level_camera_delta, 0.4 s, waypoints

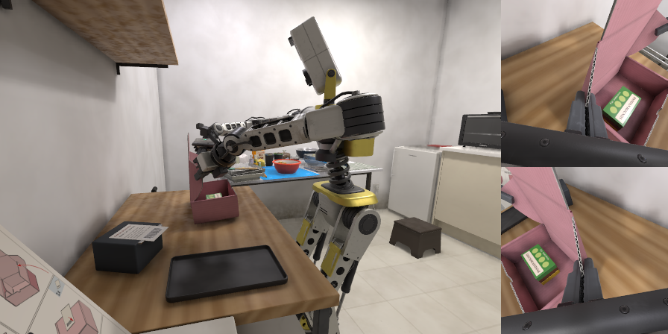R -233 175 1035, -30 57 -77, -94 -1 35, 2. L -161 176 742, -62 57 55, 67 1 74, 2. Base. Camera 1202, 0 20 98, 100 0 0

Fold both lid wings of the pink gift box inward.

R511506492500517500498 L506506513500483500498 B500500500
